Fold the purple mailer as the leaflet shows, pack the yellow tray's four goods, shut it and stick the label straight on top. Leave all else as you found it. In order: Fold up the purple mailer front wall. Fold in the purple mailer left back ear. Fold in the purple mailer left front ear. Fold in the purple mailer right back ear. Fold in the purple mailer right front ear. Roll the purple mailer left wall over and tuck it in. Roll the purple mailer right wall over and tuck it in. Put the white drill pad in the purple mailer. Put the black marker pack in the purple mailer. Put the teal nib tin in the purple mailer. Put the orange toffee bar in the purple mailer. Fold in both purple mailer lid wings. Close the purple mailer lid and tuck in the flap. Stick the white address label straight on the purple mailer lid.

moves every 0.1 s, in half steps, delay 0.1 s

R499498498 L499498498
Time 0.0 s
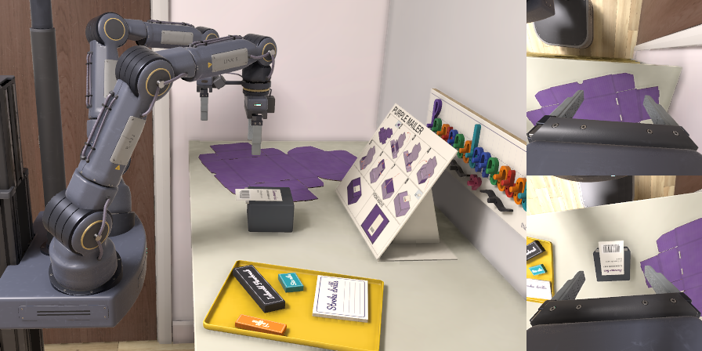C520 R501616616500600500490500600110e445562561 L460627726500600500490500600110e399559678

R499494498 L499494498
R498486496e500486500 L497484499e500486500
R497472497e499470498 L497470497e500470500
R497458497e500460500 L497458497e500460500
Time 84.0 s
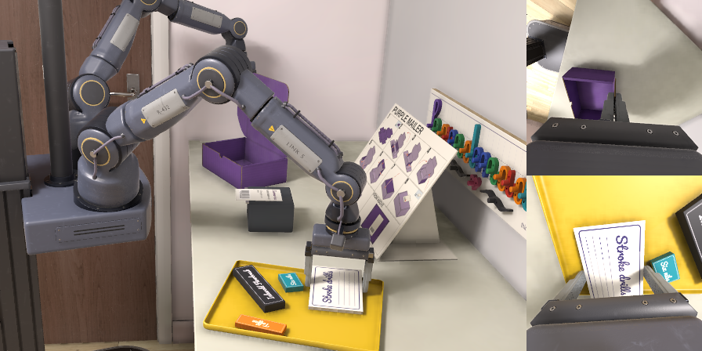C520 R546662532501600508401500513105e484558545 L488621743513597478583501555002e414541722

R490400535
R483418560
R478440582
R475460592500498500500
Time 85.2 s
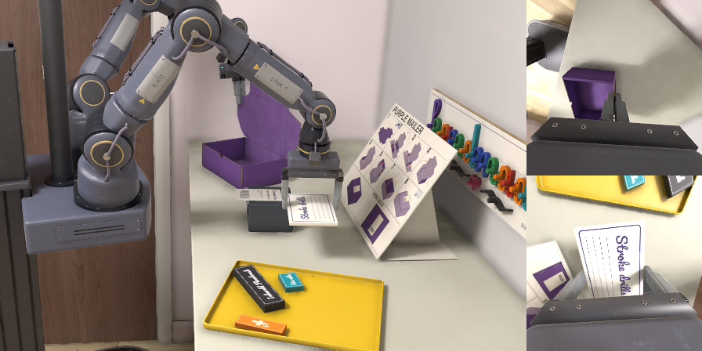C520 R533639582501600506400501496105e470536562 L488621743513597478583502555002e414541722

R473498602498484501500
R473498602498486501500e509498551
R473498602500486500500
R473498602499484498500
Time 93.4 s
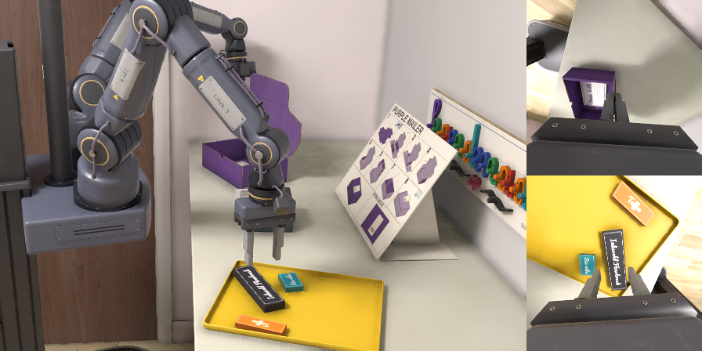C520 R507647527500600500408500460049e456533546 L488621743513597478583502555002e414541722

hold
hold
hold
R496520502
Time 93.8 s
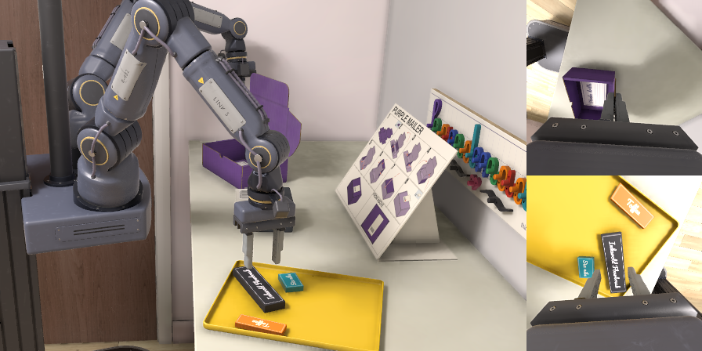C520 R507648526500600500408500460049e456533546 L488621743513597478583501555002e414541722

R493542503500498500500
R493554503500496500500
R495552502499496498500
R496542502
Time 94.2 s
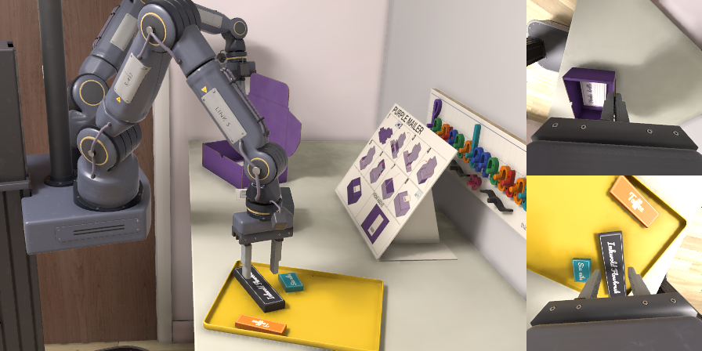C520 R507654527500600500409500459049e460536545 L488621743513597478583501555002e414541722

R498534501502498499500
R497522499
R497514499
R498506501
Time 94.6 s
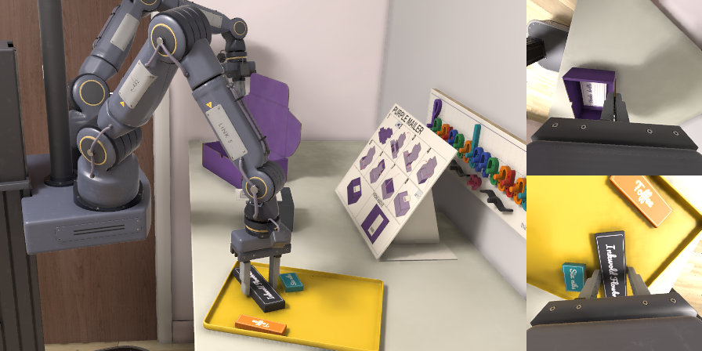C520 R506663527500600500410500457049e465540543 L488621743513597478583501555002e414541722

hold
hold
R498498501500500500497
hold
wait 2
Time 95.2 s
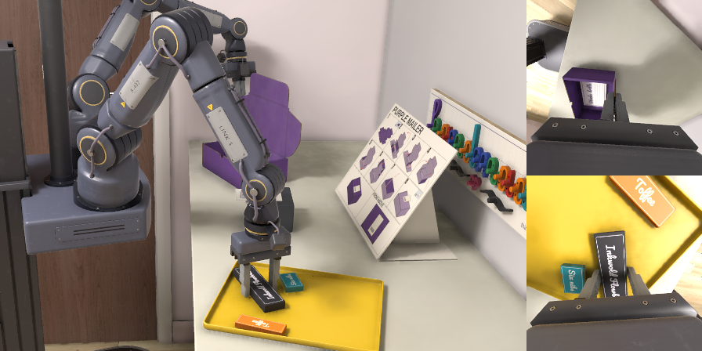C520 R506664527500600500410500457049e465540542 L488621743513597478583501555002e414541722

R498498501500500500497
hold
R499500498500500500497
hold
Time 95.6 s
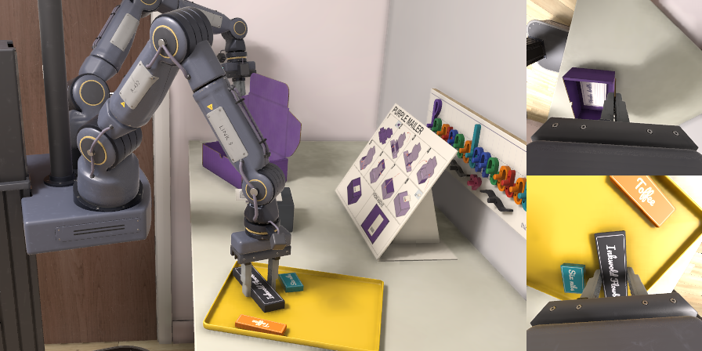C520 R506664527500600500410500457044e465540542 L488621743513597478583501555002e414541722

hold
R498498501
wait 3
R497454503
R499412512
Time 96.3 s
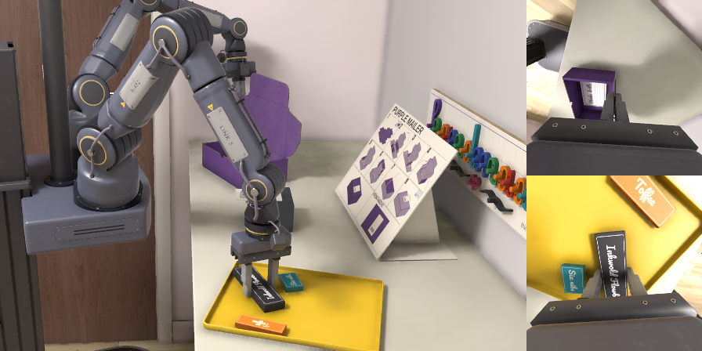C520 R506664527500600500410500457043e465540542 L488621743513597478583501555002e414541722

R499402533
R501416556500498500500
R504436577
R506454592500498500500
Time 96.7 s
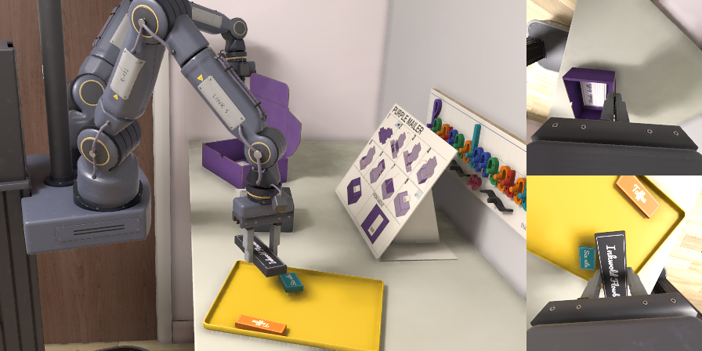C520 R507648532500600500410500457043e454531548 L488621743513597478583501555002e414541722

R505476599500496500500
R505490605
R508498606500498500500
R507500609500498500500
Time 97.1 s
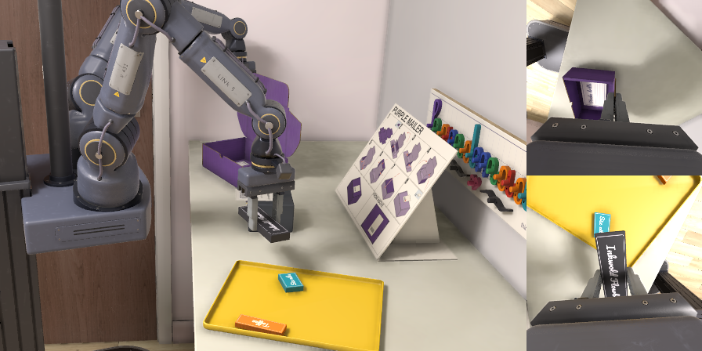C520 R508639555500600500411500455043e450528552 L488621743513597478583501555002e414541722

R505500605500498500500
R505498603502498499500e530504533
R507498604502496499500
R509498608
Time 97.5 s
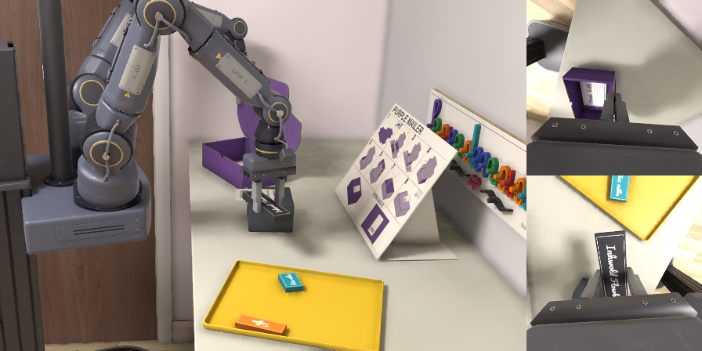C520 R510640578500600499412500453043e455528558 L488621743513597478583501555002e414541722

R507500604
R505498603500498500500
R505498605500496500500
R507498604
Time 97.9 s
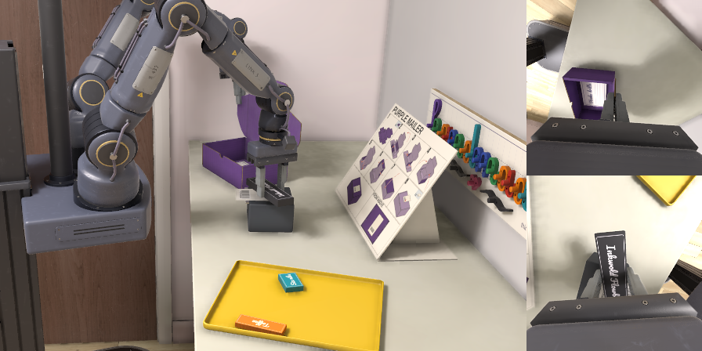C520 R512639601500600499412500452043e463530567 L488621743513597478583501555002e414541722

R505498605502498499500
R506498607502498499500
R507500604500496500500
R506500602
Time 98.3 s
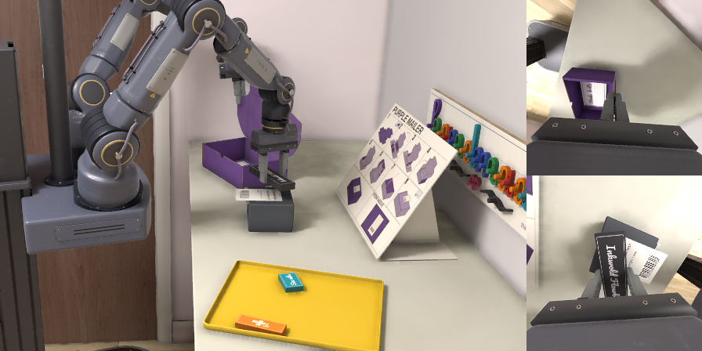C520 R513639624500600500413500450043e470533579 L488621743513597478583501555002e414541722

R501498605
R494498604502498499500
R480498601502496499500
R462498596
